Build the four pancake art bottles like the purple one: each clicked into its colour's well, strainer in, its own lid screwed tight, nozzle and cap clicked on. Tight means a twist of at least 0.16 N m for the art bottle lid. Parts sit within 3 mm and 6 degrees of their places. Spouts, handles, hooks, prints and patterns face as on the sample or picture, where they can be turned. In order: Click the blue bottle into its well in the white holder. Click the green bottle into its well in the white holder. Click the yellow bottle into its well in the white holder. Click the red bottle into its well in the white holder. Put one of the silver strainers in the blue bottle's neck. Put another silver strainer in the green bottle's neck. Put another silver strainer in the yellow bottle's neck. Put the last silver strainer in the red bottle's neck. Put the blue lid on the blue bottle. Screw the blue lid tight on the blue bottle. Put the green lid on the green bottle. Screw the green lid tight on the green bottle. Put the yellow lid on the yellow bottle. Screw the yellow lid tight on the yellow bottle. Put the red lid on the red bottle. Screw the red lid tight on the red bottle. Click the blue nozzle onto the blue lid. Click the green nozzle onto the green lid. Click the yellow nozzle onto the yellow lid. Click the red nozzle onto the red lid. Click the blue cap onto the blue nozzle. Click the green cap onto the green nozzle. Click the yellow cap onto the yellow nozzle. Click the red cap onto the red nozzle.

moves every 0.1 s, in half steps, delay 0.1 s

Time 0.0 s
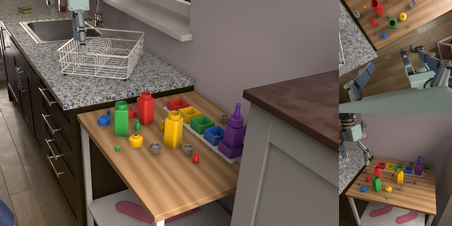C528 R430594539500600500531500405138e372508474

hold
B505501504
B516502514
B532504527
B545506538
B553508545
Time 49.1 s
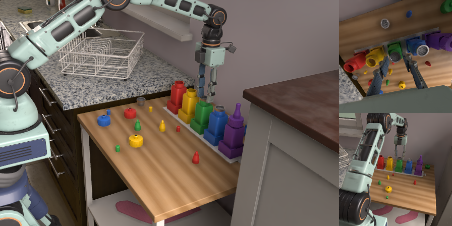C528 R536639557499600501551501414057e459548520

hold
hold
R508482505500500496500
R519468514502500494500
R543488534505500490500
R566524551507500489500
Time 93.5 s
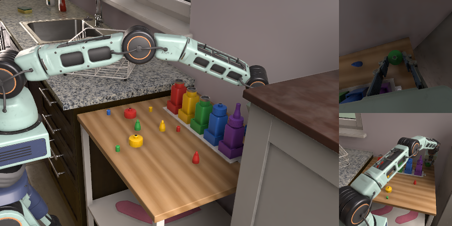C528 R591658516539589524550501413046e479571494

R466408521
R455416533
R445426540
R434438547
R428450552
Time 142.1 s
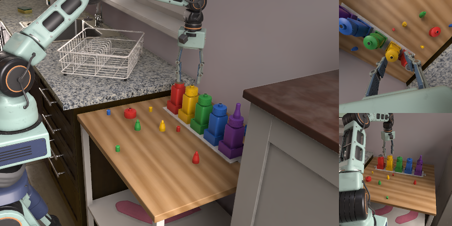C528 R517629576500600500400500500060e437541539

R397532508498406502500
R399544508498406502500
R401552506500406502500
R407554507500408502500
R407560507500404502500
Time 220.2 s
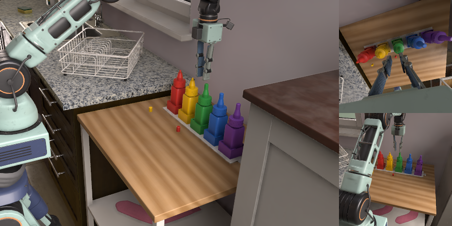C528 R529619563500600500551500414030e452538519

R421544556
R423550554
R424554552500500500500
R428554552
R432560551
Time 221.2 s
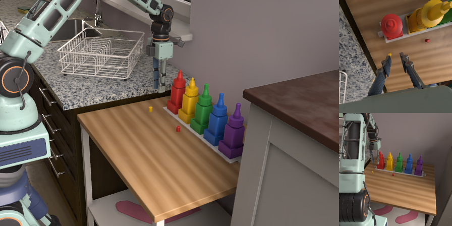C528 R490650589500600500551500414032e439538533

R477572516
R489554507
R498528502
hold
hold
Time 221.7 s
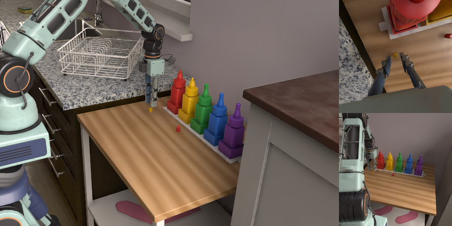C528 R485664592500600500551500414032e440543537

R500498500
hold
hold
hold
R500498502
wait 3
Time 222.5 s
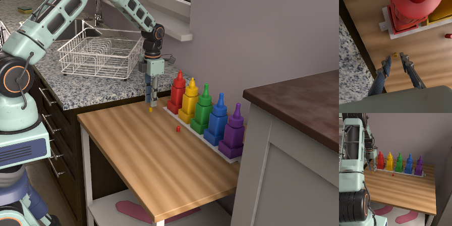C528 R485664592500600500551500414032e440542537

R500522500
R500542500
R500536500
R502518502
hold
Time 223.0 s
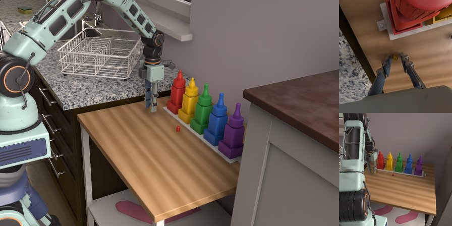C528 R486670593500600500551500414032e442546539

hold
R498500498500500500468
hold
R500500500
hold
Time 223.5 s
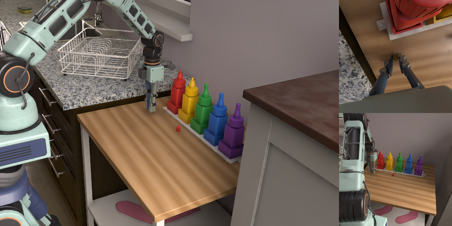C528 R485670592500600500551500414014e442546539

hold
hold
hold
hold
R500480500
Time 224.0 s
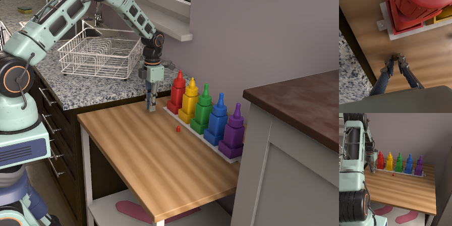C528 R485670592500600500551500414013e442546539

R502456500
R504430498
R510414495
R517406491
R525404490
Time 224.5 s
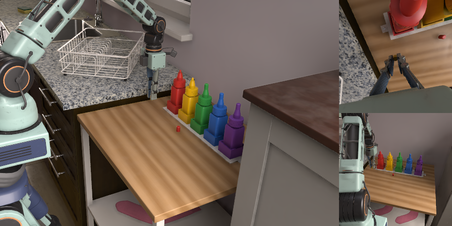C528 R488652591500600500551500414013e438537533

R537410485
R550416480
R560426475
R568436471
R577444468
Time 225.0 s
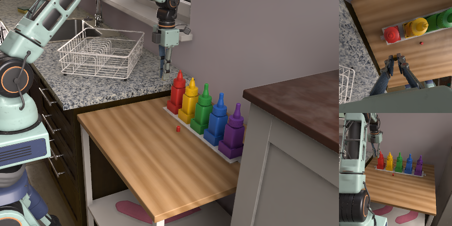C528 R502630586500600500551500414013e441535527

R581452466
R583460466
R577472468
R562492473
R542508481
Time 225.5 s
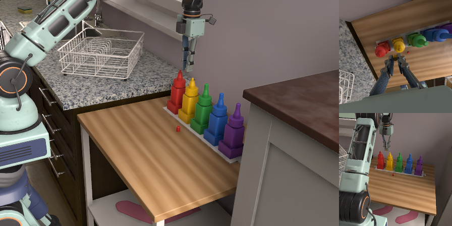C528 R522621577499600500551501414013e452544525

R521510492
R506504498
hold
hold
R500512500
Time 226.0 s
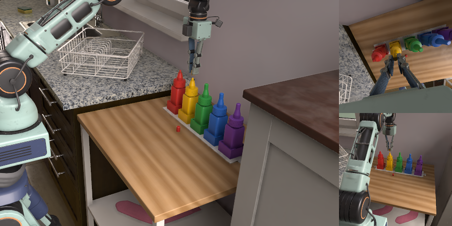C528 R525622576500600500551500414013e454545525

R500522500
R500526500
R500524500
R500522500500500502500
R500520500
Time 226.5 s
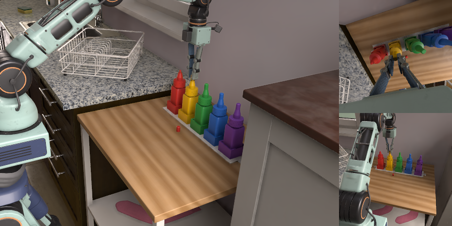C528 R525627576499600500551500414013e454547526

R500524500498500502500
R500530500
hold
hold
R500522502
R500514502500500502500
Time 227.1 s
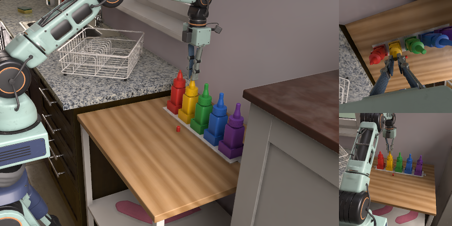C528 R525628576500600500551500414013e455547526

R500508500
R500502500500500500500
R500498502
R500496502
hold
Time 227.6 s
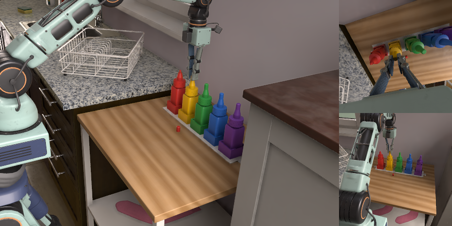C528 R525628576499600499551500414013e454547526

hold
R500496500502500498513
hold
hold
R500502500
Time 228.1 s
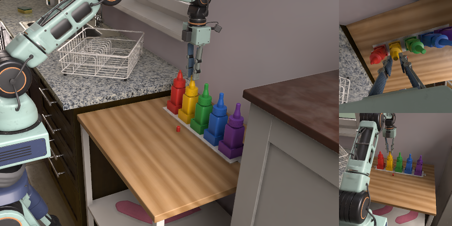C528 R525627576500600500551500414027e454546526

hold
hold
R500480498
R497462492
R483466467
R467488439500500500503
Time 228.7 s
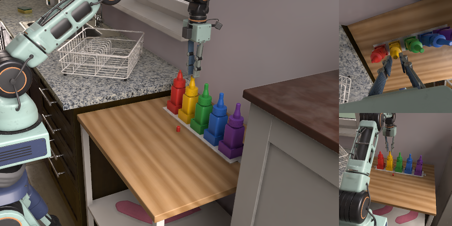C528 R525623576500600500551500414027e453544525

R462518427
R463548431500500502505
R472574446
R479590460
R486596475
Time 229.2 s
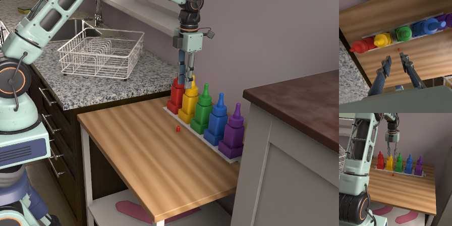C528 R515633558500600501551501414032e446531515

R491598483
R495598490
R496592494
R498574496
R498552498
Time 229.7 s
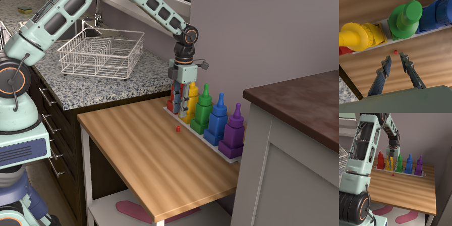C528 R513659554499600500551501414032e452539518

R498528500
hold
hold
hold
R502522500
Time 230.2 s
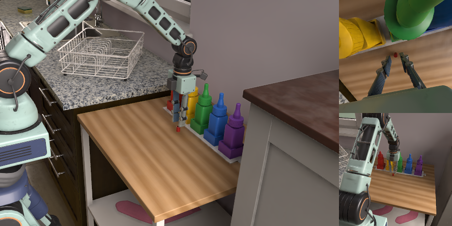C528 R513664554499600500551501414032e453540518

R502542500
R500538500
R500516500
R498504500
hold
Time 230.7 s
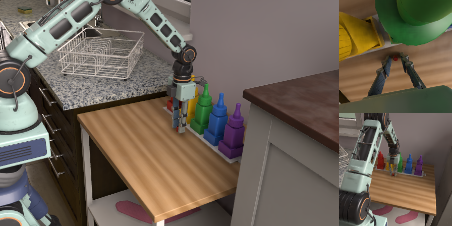C528 R513671554499600500551501414032e456544520

hold
R500500500500500500468
hold
hold
hold
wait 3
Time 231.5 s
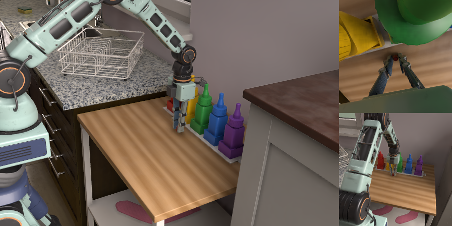C528 R513671554499600500551501414015e456544520

hold
hold
hold
hold
hold
R500478500
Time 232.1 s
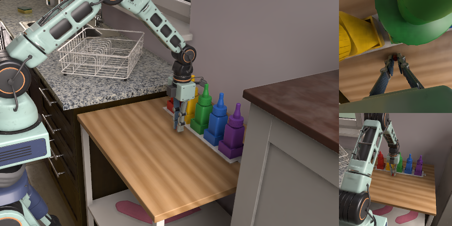C528 R513671554499600500551501414014e456544520

R500452502
R500426504
R501412510
R501402516
R500398524
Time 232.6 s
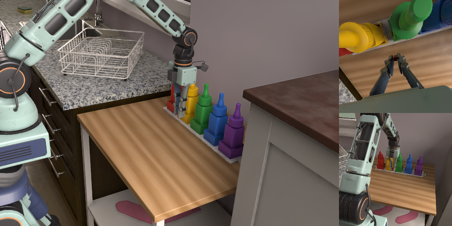C528 R513651556500600501551501414014e449535517

R501402536
R500410548
R501418562
R500426572
R501440584
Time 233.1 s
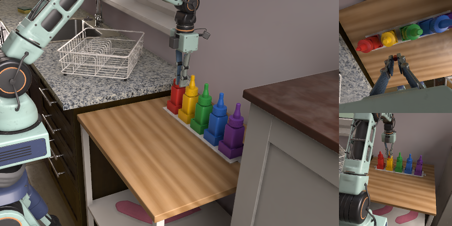C528 R513627570499600500551500414014e445534520

R501450592
R503466594
R501480592
R501510568
R501530540
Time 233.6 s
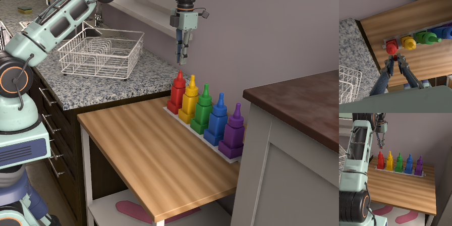C528 R513619593499600500551500414014e449548534

R503526516
hold
hold
hold
R500512500
